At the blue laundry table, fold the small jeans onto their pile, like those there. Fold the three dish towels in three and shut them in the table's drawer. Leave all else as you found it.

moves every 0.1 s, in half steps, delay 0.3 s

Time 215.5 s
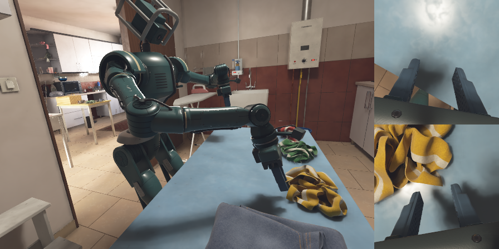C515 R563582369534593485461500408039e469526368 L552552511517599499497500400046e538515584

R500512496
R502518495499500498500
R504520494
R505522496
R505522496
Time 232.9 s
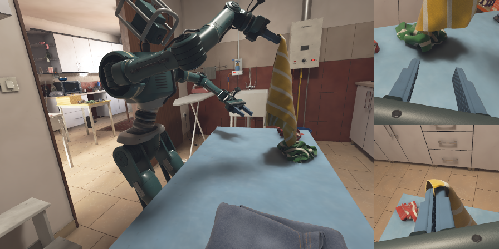C515 R590475447587550503503500400002e502485394 L574557495542538417411500455046e520509602

hold
hold
hold
hold
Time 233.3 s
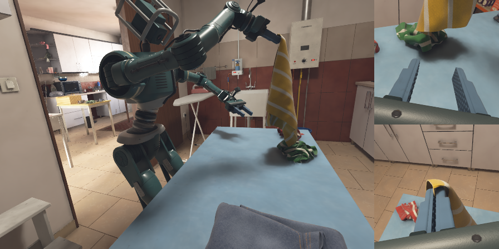C515 R590475447587550503503500400002e502485394 L574557495542538417411500455046e520509602

R499500498500504500500 L498498496499498498514
R498500496500508500500 L496498491
R497500493500512500500 L492496486498496501500
R495500489501516502500 L490492482497494499500
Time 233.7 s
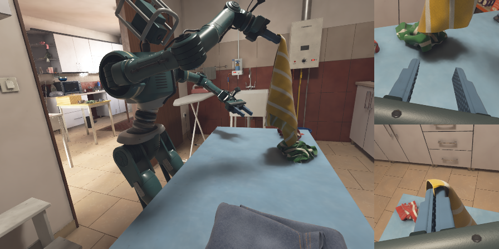C515 R590475446587550502502500400002e502485394 L574557494542537418411500454050e519510602

R495500487501520502500 L487494479499492498500
R495500487500522500500 L486492478499492498500
R495500487500522500500 L486490476497492499500
R494500485501524502500e507496517 L485492474497492499500e504528488
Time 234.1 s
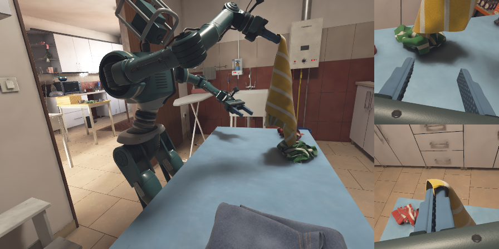C515 R589475444586551492491501400002e502483396 L572556491546536419413501451060e518515601

R494502485501524502500 L485492474498492496500
R494502485501524502500 L485492474498494496500
R494500485500524500500 L485492474497494499500
R492500486500524500500e502480516 L485490474497492499500
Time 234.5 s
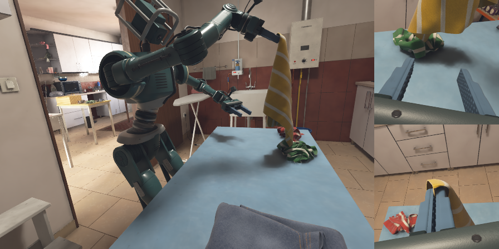C515 R588475441583551478473501404002e503481399 L569554485552534421416501445060e519522599

R492500486501524502500e496468512 L485490474499492498500
R492500486501522502500e494464511 L486492476499492498500
R492500486501522502500e495466515 L485492474499492498500
R492500486501524502500e499476518 L485492474497492499500
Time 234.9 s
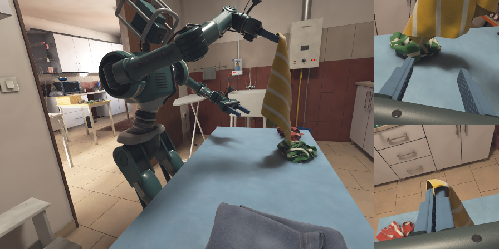C515 R586475438577552463457501410002e504477402 L566552480556532424420501441060e519530594

R493500488500524500500e500478522 L485490474497494497500
R493502488500524500500e495472519 L483492475499494498500
R490500487501524502500e493470520 L485492474499492498500
R490498487501522502500e496472521 L485490474497492497500
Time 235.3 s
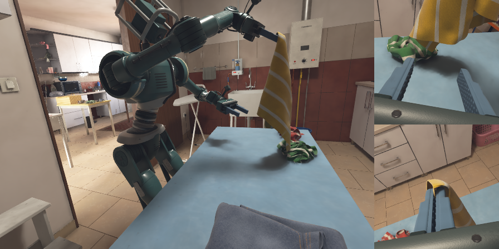C515 R585476435570552451442502419002e503471406 L563550475561530427423501436060e519538588

R490500487501522502500e498482522 L483490475497492499500
R491500489501524502500e498482527 L483490475499492498500
R491500489500524500500e498480527 L485492474499494498500
R491500489500524500500e496480526 L485492474497494497500
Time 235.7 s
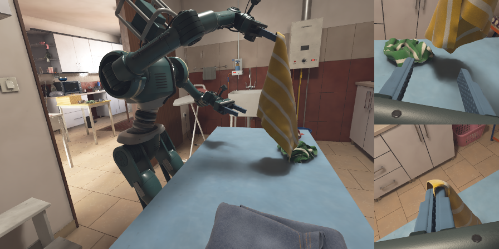C515 R582475432559553440428501430002e502465411 L559548469566528431427501431060e519547580

R491502489501522502500e496480528 L485492474497492497500
R490500487501522502500e497482529 L483492475499492498500
R490500487501524502500e495484530 L483490475499492498500
R491500489500524500500e497486534 L485490474499492498500
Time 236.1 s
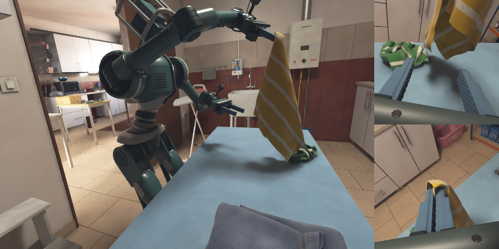C515 R581476430548554431417501444002e502461417 L556546464571526434432501427060e518555571

R489500489500524500500e499490533 L486490476497492499500
R489500489501522502500e502498530 L484490476497494497500
R491500489501522502500 L484490476498494496500
R491500489500524500500 L485490474499492498500
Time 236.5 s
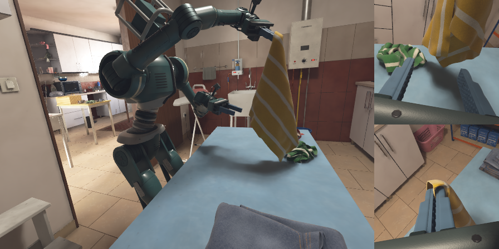C515 R578476427534554423408501460002e501458424 L553544459575524439436501423060e516561560

R490500491500524500500 L485490474497492499500
R490500491500522500500 L483490475497492497500
R492500490501520502500 L484492478498494496500
R492500490501518502500 L488494481499494498500
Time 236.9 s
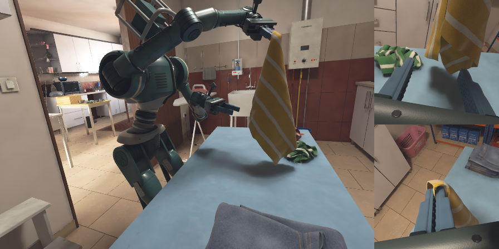C515 R576476425520555419403501477002e503460430 L549542454579522443441500419060e513566550

R494500496500512500500 L492494486
R497500497499508498500 L494496492500498500500
L496498495500498500500
R500500500
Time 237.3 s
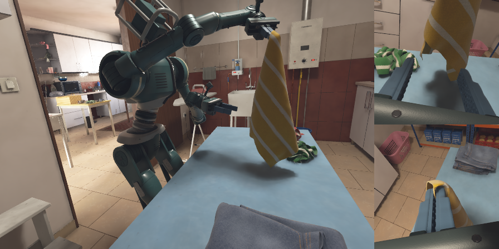C515 R574476424509556418401500489002e504463436 L547541450582521446445500417060e510568542

L500500500
hold
hold
hold
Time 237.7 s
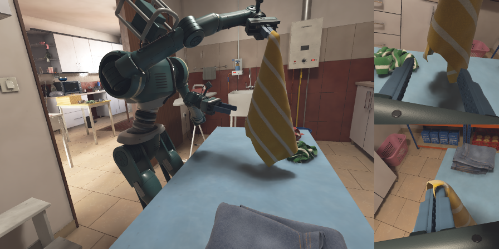C515 R574476423508556417400501491002e504463437 L546541449582521447446501416060e509568541

hold
hold
hold
hold
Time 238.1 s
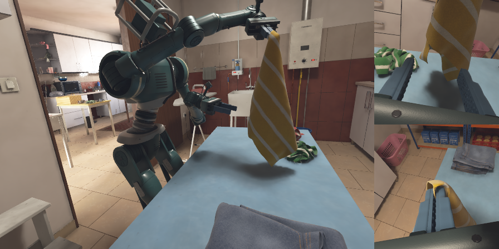C515 R574476423508556417400501491002e504463437 L546541449582521447446500416060e509568541

hold
hold
hold
hold
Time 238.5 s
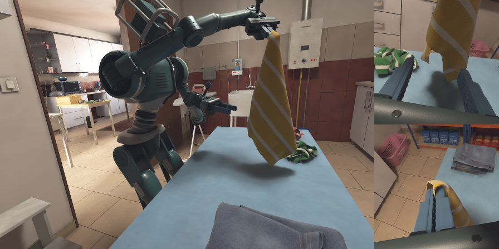C515 R574476423508556417400501491002e504463437 L546541449582521447446500416060e509568541

hold
hold
hold
hold
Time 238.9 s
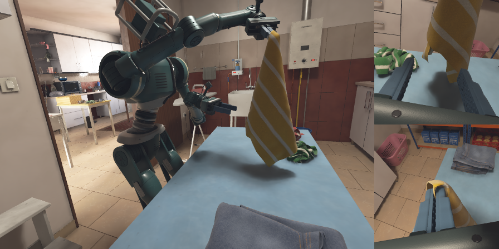C515 R574476423508556417400501491002e504463437 L546541449582521447446500416060e509568541

hold
hold
hold
hold
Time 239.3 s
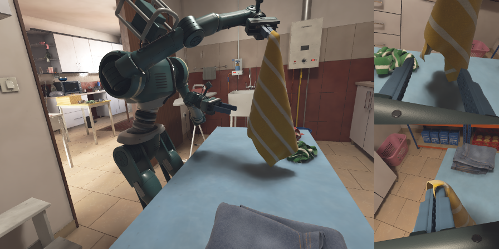C515 R574476423508556417400501491002e504463437 L546541449582521447446500416060e509568541

hold
hold
hold
hold
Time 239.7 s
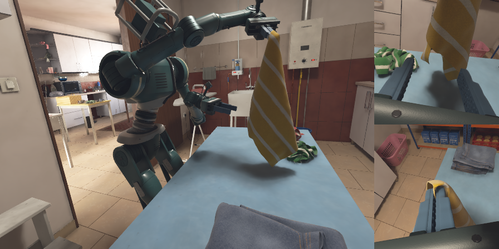C515 R574476423508556417400501491002e504463437 L546541449582521447446500416060e509568541

hold
hold
hold
hold
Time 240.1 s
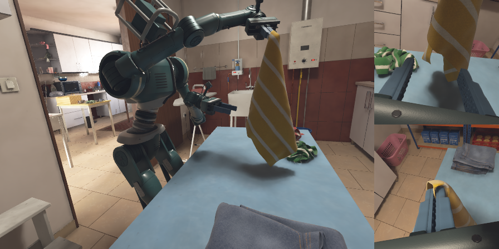C515 R574476423508556417400501491002e504463437 L546541449582521447446500416060e509568541

hold
hold
hold
hold
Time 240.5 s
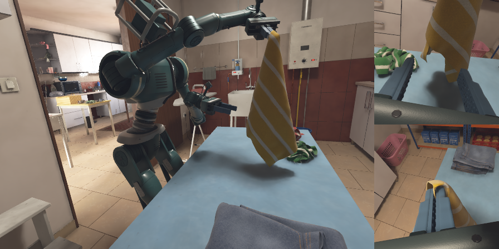C515 R574476423508556417400501491002e504463437 L546541449582521447446500416060e509568541

L502506499499502498489
L504514500
L506524500497504499500e506496524
L508530499497506499500
L512534497499508498500
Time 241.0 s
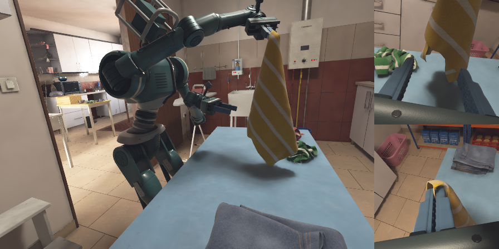C515 R574476423508556417400501491002e504463437 L547542449582520446445501417052e509568542

L516534496499508498500
L518532492497506499500
L520528490497506499500
L522524486
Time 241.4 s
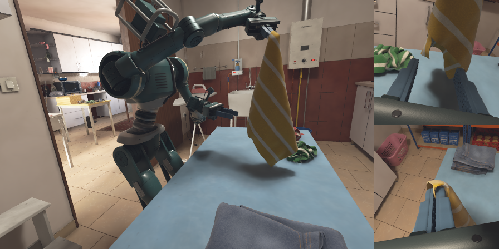C515 R574476423508556417400501491002e504463437 L549548448579518442441500419049e511567549

L524522486
L524518484
L523512482e514496488
L517508484
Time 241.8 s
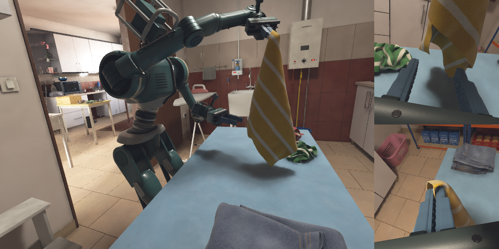C515 R574476423508556417400501491002e504463437 L553554446578517439438500421049e512566550

L513506490
L507502495
hold
L500500500
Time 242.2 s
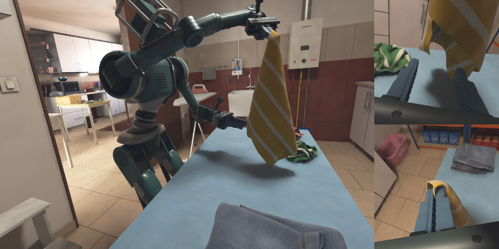C515 R574476423508556417400501491002e504463437 L558557442577517439438500421049e514565547

hold
hold
hold
hold
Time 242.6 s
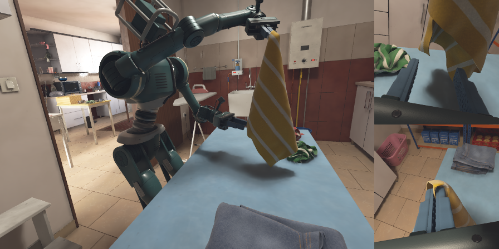C515 R574476423508556417400501491002e504463437 L558557442578517439438500421049e514565547

hold
L505500496500496500500
L509502490500492500500
L515502483500488500500
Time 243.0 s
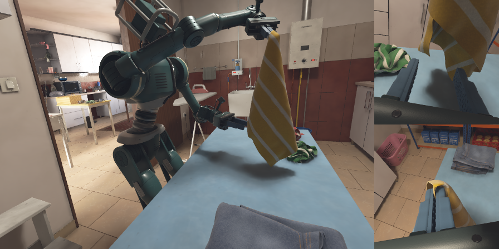C515 R574476423508556417400501491002e504463437 L558557442578517439438500421049e514565547

L522504480502484499500
L528504480502480499500
L533504480500478500500
L536504483500482500500
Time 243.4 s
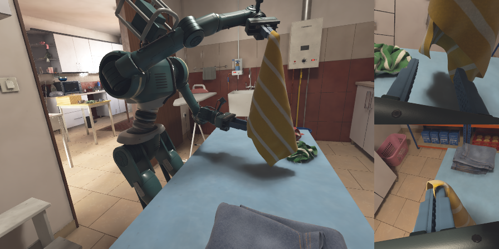C515 R574476423508556417400501491002e504463437 L562557439583517446446500416049e513567540

L537502485500488500500e511492465
L534502488500492500500e515490474
L531502491500494500500
L524502494500496500500
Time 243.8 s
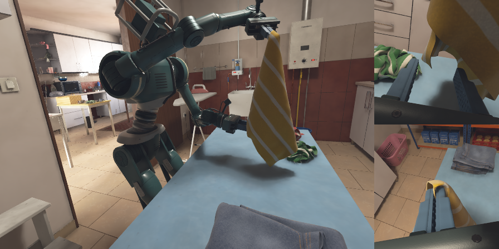C515 R574476423508556417400501491002e504463437 L569558435589517458457500410049e512567529

L517500495
L510500498500498500500
hold
hold
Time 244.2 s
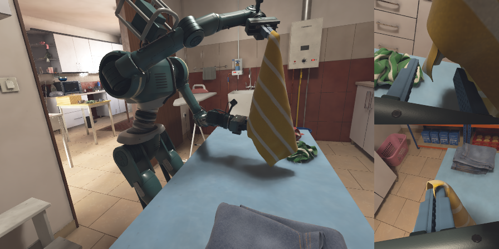C515 R574476423508556417400501491002e504463437 L575559433590517461460500408049e514565526

L498502501500500500460
L498500501500500500460
L500500500500500500460
L500500500500500500465
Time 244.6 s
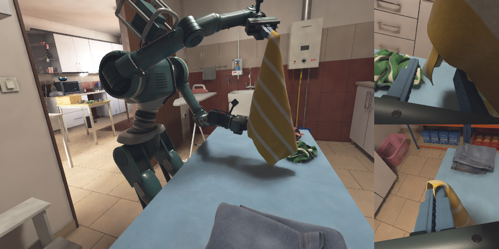C515 R574476423508556417400501491002e504463437 L575559433591517462461500408044e514565526

hold
hold
hold
hold
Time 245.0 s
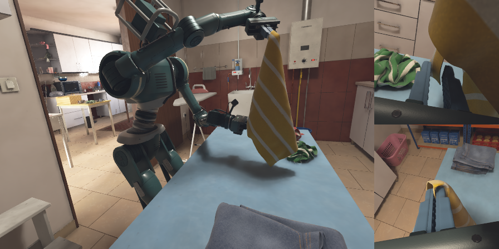C515 R574476423508556417400501491002e504463437 L575559433591517462461500408008e514565526

hold
hold
hold
hold
